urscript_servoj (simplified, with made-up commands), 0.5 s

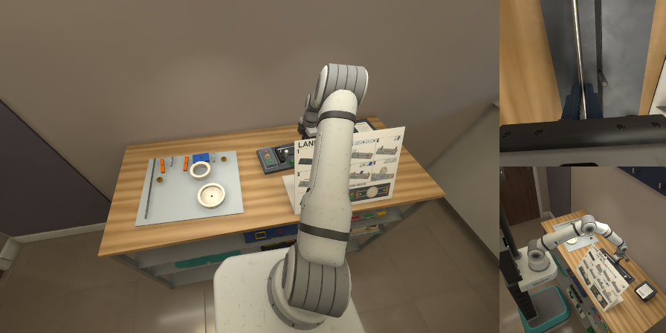R joints 21 55 80 0 46 63, 658 -228 53, 0 0 -100, -99 -11 0, 7. Torso joints 598. Base. Head -9 52. Camera -1 139 763, 61 -9 -78, -15 -99 0
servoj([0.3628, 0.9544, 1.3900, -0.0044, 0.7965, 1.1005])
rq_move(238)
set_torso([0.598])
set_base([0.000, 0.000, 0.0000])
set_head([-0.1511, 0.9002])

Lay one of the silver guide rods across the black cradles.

servoj([0.3626, 0.9559, 1.3884, -0.0045, 0.7970, 1.1007])
rq_move(204)
set_base([0.000, 0.000, -0.0003])
set_head([-0.1539, 0.8992])
